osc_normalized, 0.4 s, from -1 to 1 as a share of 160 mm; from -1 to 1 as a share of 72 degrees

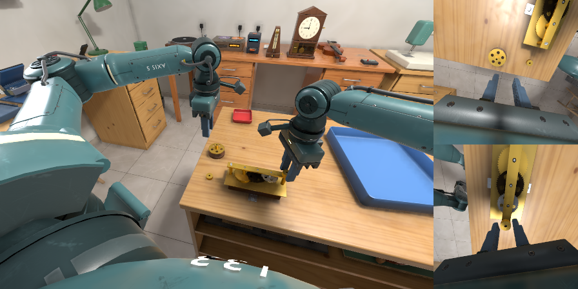R 448 87 87, -1 0 -100, 72 69 -1, 29. L 419 337 129, -1 1 -100, -91 -40 0, 31. Base. Head 38 42. Camera 96 51 451, 59 46 -67, 61 -79 0

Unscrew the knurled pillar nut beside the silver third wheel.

[0.000, 0.000, 0.000, -0.005, -0.002, -0.408, 0.77, 0.000, 0.000, 0.000, 0.000, 0.000, 0.000, 0.45, 0.000, 0.000, 0.000, 0.000, 0.000]
